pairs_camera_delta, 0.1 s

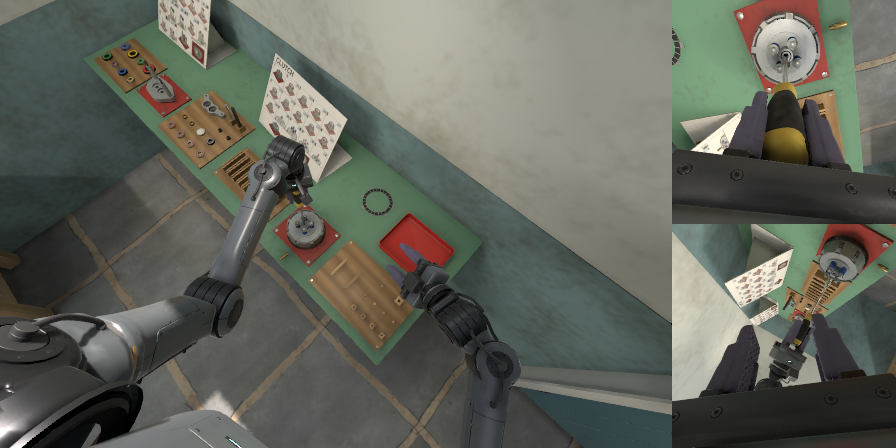R 153 84 729, -38 -48 79, -44 84 30, 52. L -112 -81 894, 1 38 92, -95 28 -11, 33. Base. Head 31 67. Camera 1837, 0 -39 -92

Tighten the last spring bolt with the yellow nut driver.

R: rotation rx=+0.1 ry=+0.1 rz=+0.1 | L: position x=-1 y=+6 z=-4 rotation rx=+0.0 ry=-10.9 rz=-25.7 grip=-33 | base forward=+0 left=+0 turn_left=+0.0 | head pan=-0.1 tilt=+0.0
